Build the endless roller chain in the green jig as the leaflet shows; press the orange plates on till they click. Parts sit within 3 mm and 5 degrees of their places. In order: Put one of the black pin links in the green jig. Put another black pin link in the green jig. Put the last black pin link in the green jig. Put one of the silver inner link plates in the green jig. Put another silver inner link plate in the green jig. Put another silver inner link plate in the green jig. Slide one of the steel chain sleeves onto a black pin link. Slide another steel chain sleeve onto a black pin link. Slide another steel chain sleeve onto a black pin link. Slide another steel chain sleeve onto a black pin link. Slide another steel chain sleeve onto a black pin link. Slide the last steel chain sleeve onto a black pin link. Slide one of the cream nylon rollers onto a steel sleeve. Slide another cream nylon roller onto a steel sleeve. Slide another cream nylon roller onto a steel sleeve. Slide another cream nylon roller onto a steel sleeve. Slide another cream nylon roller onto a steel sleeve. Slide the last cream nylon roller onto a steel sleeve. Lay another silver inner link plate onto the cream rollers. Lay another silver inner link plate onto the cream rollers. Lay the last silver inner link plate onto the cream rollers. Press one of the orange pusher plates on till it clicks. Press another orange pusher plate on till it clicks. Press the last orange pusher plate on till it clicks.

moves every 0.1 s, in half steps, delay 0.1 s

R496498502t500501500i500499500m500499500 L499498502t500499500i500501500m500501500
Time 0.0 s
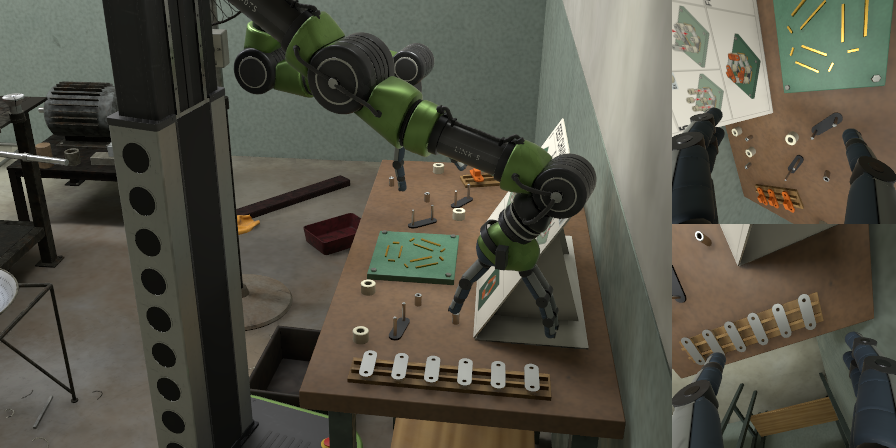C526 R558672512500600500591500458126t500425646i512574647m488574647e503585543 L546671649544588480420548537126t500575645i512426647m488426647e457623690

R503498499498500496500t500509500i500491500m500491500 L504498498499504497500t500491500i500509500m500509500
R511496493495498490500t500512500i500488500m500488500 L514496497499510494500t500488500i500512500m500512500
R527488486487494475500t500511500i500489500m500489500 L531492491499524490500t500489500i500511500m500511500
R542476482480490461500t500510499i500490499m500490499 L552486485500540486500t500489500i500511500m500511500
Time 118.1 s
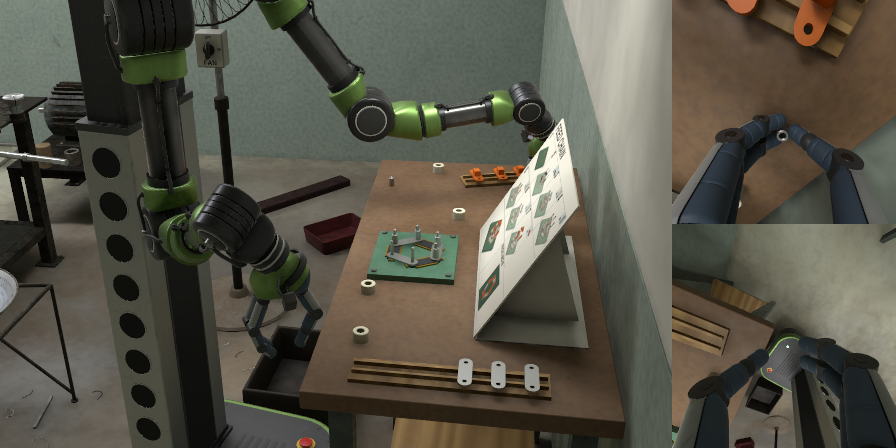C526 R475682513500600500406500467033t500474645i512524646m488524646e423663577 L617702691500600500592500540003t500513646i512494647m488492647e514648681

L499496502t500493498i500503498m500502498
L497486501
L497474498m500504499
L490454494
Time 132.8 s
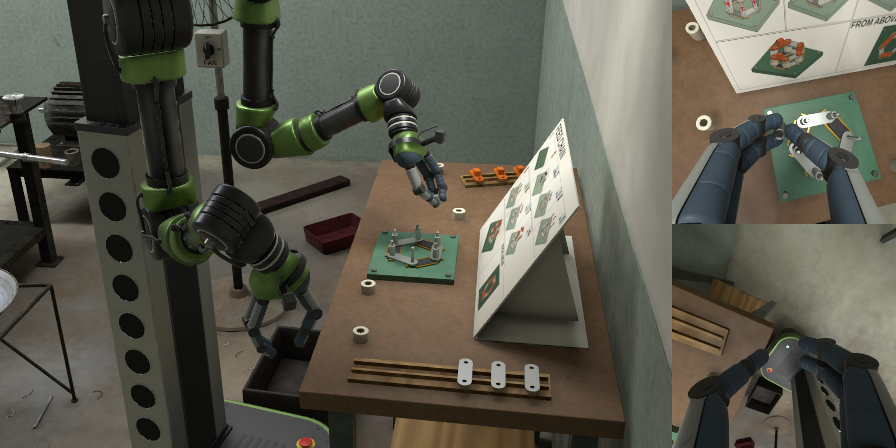C526 R475682513500600500406500467033t500474645i512524646m488524646e424663577 L545679630534592482462496407000t500509646i512490647m488492646e460663680

L450500388524468563500
L448508394519484541500
L455524417512490519500
L467540444505488508500
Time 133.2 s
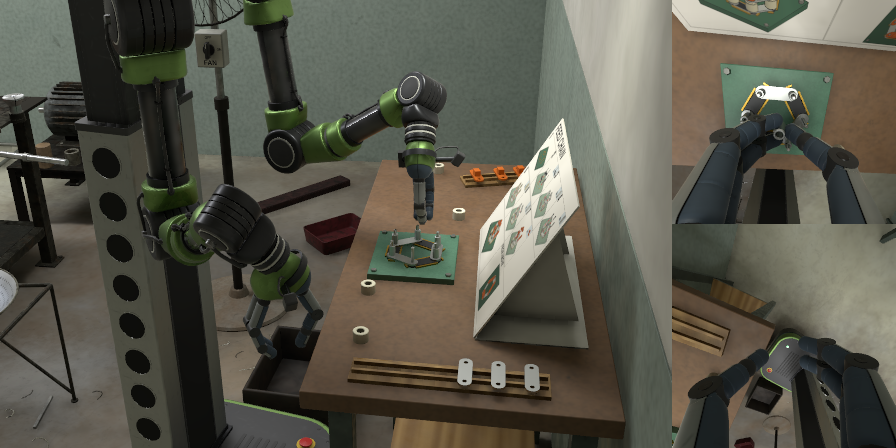C526 R475682513500600500406500467033t500474645i512524646m488524646e424663577 L536680612502600499481499402000t500509646i512490647m488492646e474663672

L482544472501486503500
L492536490499490502500
L498520499
L499508502498498499500
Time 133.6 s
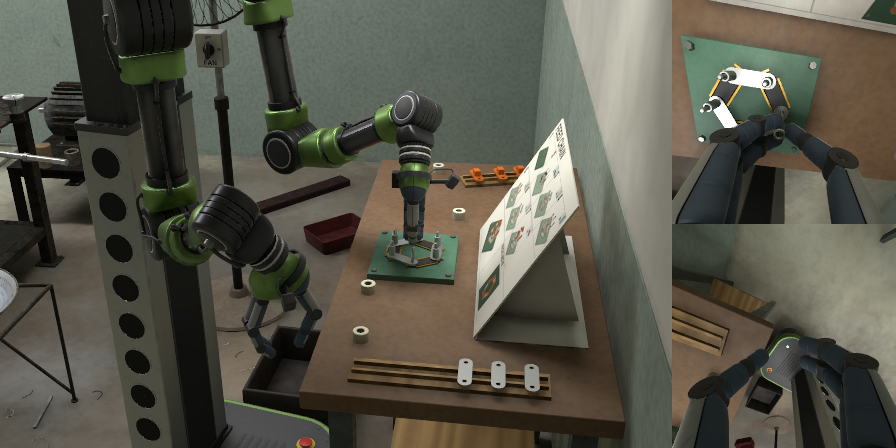C526 R475682513500600500406500467033t500474645i512524646m488524646e424663577 L533686606499600501487501401000t500509646i512490647m488492646e472663672

hold
hold
hold
hold
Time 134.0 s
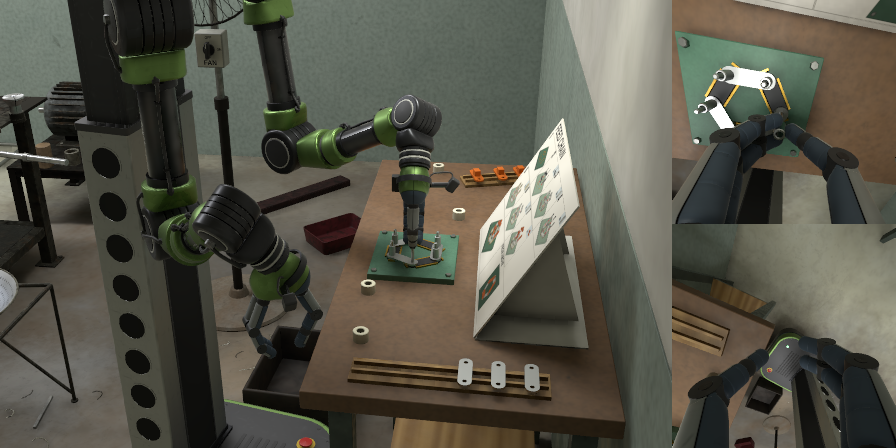C526 R475682513500600500406500467033t500474645i512524646m488524646e424663577 L533687606500600500488500401000t500509646i512490647m488492646e471663673

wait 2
L498500503
hold
L496502502
L497506501
L499510502i500506497m500501500
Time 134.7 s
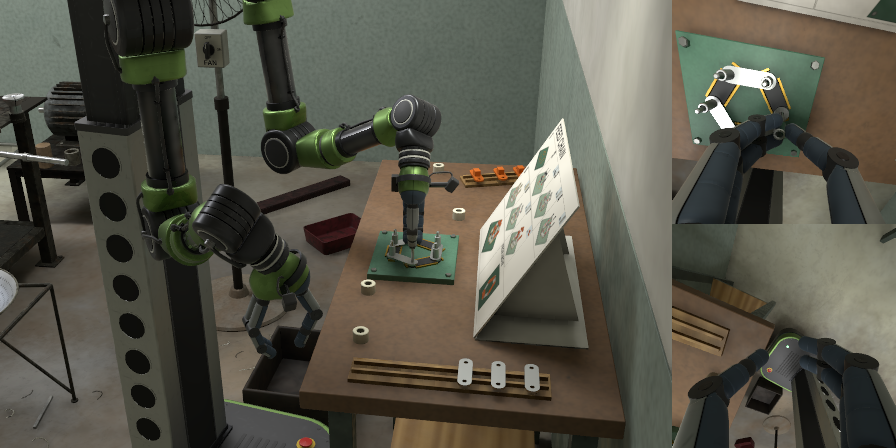C526 R475682513500600500406500467033t500474645i512524646m488524646e424663577 L533687607500600500488500401000t500509646i512490647m488492646e471663673

L499514502
L499514502
L499514502
L499512502t500495498i500504499m500503499
